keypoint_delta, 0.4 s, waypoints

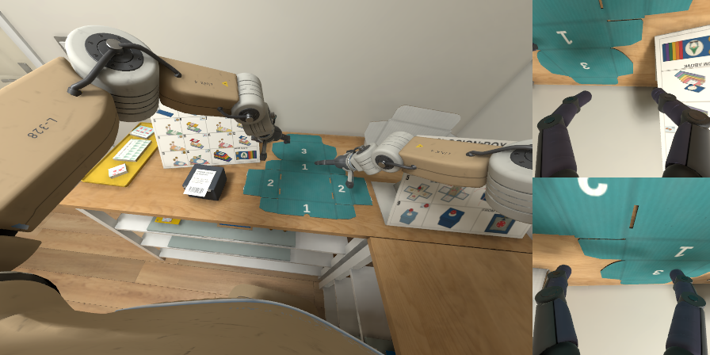R 279 519 499, -2 76 65, -100 -7 4, 126, tips 0 -74 146, 0 74 147. L 24 420 525, 20 77 61, -98 10 19, 79, tips 0 48 147, 0 -48 147. Base. Head 12 50. Camera 573, 0 77 64, 100 0 0

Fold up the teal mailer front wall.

R501516499500499499500499499t500500500i500500500 L501586500495500500503499498t500500500i500500500 B500500500
